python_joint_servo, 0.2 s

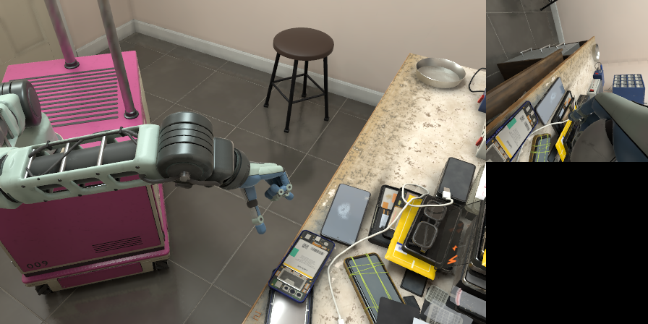R joints -3 72 99 69 -61 59 -75, 859 505 158, 49 37 -79, -68 73 -8, 59, tips 13 -10 103, 13 86 105, 5 37 62, -8 34 55, -18 33 50. Camera 1274 347 698, -70 17 -69, 23 97 0
arm.servo_j([-0.047, 1.253, 1.720, 1.197, -1.067, 1.031, -1.311])
arm.gripper.move(0.059)
arm.move_thumb(0.013, -0.010, 0.103)
arm.move_index(0.013, 0.086, 0.105)
arm.move_middle(0.005, 0.037, 0.062)
arm.move_ring(-0.008, 0.034, 0.055)
arm.move_little(-0.018, 0.033, 0.050)

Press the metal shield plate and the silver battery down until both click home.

arm.servo_j([-0.033, 1.241, 1.727, 1.219, -1.060, 1.034, -1.296])
arm.move_index(0.013, 0.089, 0.104)
arm.move_little(-0.018, 0.033, 0.049)
